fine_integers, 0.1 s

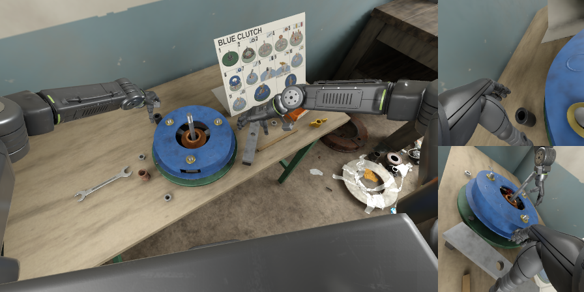R 508 -198 901, 0 0 -100, 41 91 0, 81, tips 13 -10 103, 18 89 104, 3 90 105, -11 90 102, -24 88 86. L 664 155 896, 0 0 -100, -98 21 0, 81, tips 13 11 103, 18 -89 104, 3 -90 105, -10 -90 103, -23 -88 86. Base. Camera 123 -12 1456, 52 -8 -85, -16 -99 0
50794,-19757,90099,6511,30697,-20,8060,1266,-1047,10313,1776,8884,10428,329,9005,10523,-1074,9028,10218,-2386,8764,8591,66379,15495,89564,-19759,24410,-28,8060,1315,1080,10298,1752,-8917,10419,332,-8984,10524,-1047,-8963,10259,-2326,-8782,8575,0,0,0

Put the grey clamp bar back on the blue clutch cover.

50785,-19743,90120,6508,30699,-15,8060,1263,-1035,10317,1700,8896,10442,327,9026,10508,-1066,8974,10226,-2373,8760,8627,66721,15607,89297,-20285,23923,-62,8060,1398,1095,10292,1757,-8937,10436,336,-9046,10553,-1043,-8981,10254,-2288,-8730,8636,8,3,-2
